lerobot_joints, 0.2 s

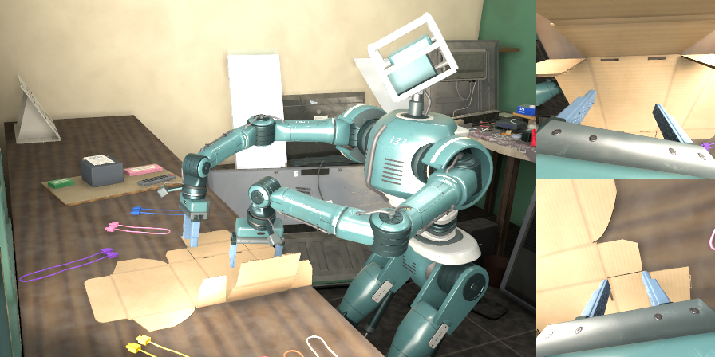R joints 90 24 -101 59 95 -74 35, 618 -166 846, 11 6 -99, 2 -100 -6, 55. L joints 76 25 -75 83 -96 85 -48, 518 57 863, 1 -23 -97, 97 -23 6, 99. Torso joints 323. Base. Camera 1025 1261 1516, -39 -87 -31, -92 40 3
{"right_j1.pos": 90.5, "right_j2.pos": 23.6, "right_j3.pos": -100.9, "right_j4.pos": 59.5, "right_j5.pos": 95.1, "right_j6.pos": -73.7, "right_j7.pos": 34.6, "right_grip.pos": 50, "left_j1.pos": 76.2, "left_j2.pos": 24.9, "left_j3.pos": -75.5, "left_j4.pos": 83.2, "left_j5.pos": -96.4, "left_j6.pos": 85.3, "left_j7.pos": -47.6, "left_grip.pos": 90, "t1.pos": 323.4, "forward.pos": 0.0, "left.pos": 0.0, "turn_left.pos": 0.0}

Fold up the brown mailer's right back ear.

{"right_j1.pos": 87.7, "right_j2.pos": 21.3, "right_j3.pos": -100.0, "right_j4.pos": 51.9, "right_j5.pos": 94.9, "right_j6.pos": -71.7, "right_j7.pos": 29.4, "right_grip.pos": 50, "left_j1.pos": 74.6, "left_j2.pos": 23.5, "left_j3.pos": -75.8, "left_j4.pos": 78.7, "left_j5.pos": -97.4, "left_j6.pos": 83.9, "left_j7.pos": -38.6, "left_grip.pos": 90, "t1.pos": 323.4, "forward.pos": 0.0, "left.pos": 0.1, "turn_left.pos": 0.0}
